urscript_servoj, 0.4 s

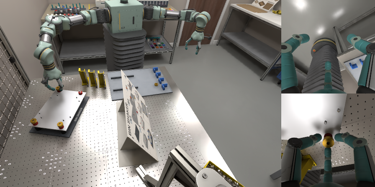R joints 104 66 -119 59 -104 94 -70, 479 -618 88, 1 0 -100, -85 -53 -1, 35, tips 0 -26 147, 22 13 146, -22 12 146. L joints 88 63 -74 92 -138 131 -31, 487 424 178, 0 1 -100, 97 -23 0, 94, tips 0 55 146, 47 -27 147, -47 -27 147. Torso joints 323. Base. Camera 1349 -493 767, -64 34 -69, 42 90 6
servoj([1.8067, 1.1576, -2.0773, 1.0245, -1.8215, 1.6340, -1.2288]) # right
rq_move(192) # right
set_thumb([0.000, -0.026, 0.147]) # right
set_index([0.022, 0.013, 0.146]) # right
set_middle([-0.022, 0.012, 0.146]) # right
servoj([1.5378, 1.0990, -1.2969, 1.6141, -2.4135, 2.2815, -0.5480]) # left
rq_move(87) # left
set_thumb([0.000, 0.055, 0.146]) # left
set_index([0.047, -0.027, 0.147]) # left
set_middle([-0.047, -0.027, 0.147]) # left
set_torso([0.323])
set_base([0.000, 0.000, 0.0000])

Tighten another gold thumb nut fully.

servoj([1.8199, 1.1481, -2.1079, 1.0120, -1.7993, 1.6323, -2.2593]) # right
rq_move(222) # right
set_thumb([0.000, -0.019, 0.147]) # right
set_index([0.013, 0.008, 0.146]) # right
set_middle([-0.013, 0.008, 0.146]) # right
rq_move(88) # left
set_index([0.048, -0.028, 0.147]) # left
set_middle([-0.047, -0.027, 0.146]) # left
set_base([0.000, 0.000, -0.0002])
